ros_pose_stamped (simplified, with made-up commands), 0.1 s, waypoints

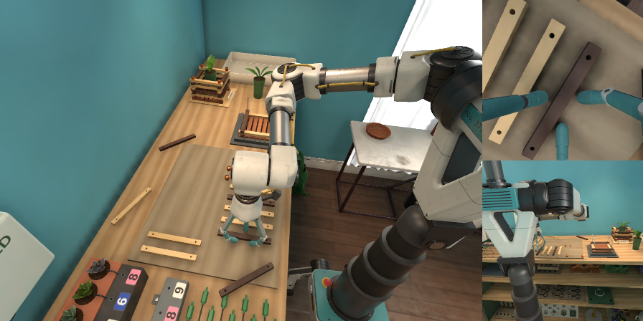R 470 34 24, 0 0 -100, 7 100 0, 39, tips 0 -26 200, 22 13 199, -22 13 199. Base. Camera 461 407 721, 5 -70 -71, -99 -10 3
pose: {position: {x: 0.4697, y: 0.0337, z: 0.0243}, orientation: {x: -0.033, y: -0.999, z: -0.001, w: 0.001}}
gripper: {position: 0.0389}
thumb: {thumb_x: 0.0000, thumb_y: -0.0261, thumb_z: 0.1999}
index: {index_x: 0.0222, index_y: 0.0132, index_z: 0.1993}
middle: {middle_x: -0.0225, middle_y: 0.0126, middle_z: 0.1993}
base: {forward: 0.0000, left: 0.0000, turn_left: 0.000}

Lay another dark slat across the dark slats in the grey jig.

pose: {position: {x: 0.4700, y: 0.0333, z: 0.0221}, orientation: {x: -0.040, y: -0.999, z: 0.000, w: 0.001}}
gripper: {position: 0.0172}
thumb: {thumb_x: 0.0000, thumb_y: -0.0133, thumb_z: 0.1993}
index: {index_x: 0.0123, index_y: 0.0069, index_z: 0.1993}
middle: {middle_x: -0.0126, middle_y: 0.0069, middle_z: 0.1993}
base: {forward: 0.0000, left: 0.0001, turn_left: 0.000}
